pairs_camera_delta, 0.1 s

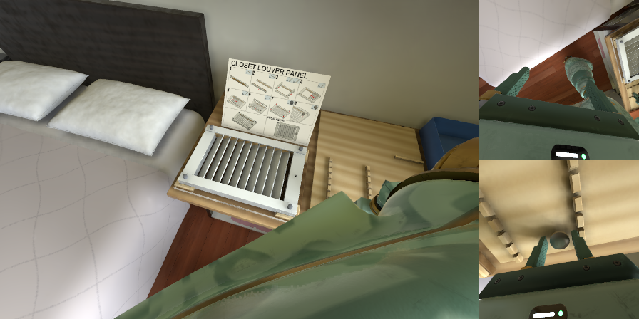R 419 213 699, 0 56 83, 95 25 -17, 47. L -537 33 155, 0 56 83, 88 -39 26, 110. Base. Head -28 56. Camera 1516, 0 -56 -83

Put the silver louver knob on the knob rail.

R: position x=+0 y=+1 z=+0 grip=-39 | L: position x=+0 y=+0 z=+0 | base forward=+0 left=+0 turn_left=+0.0
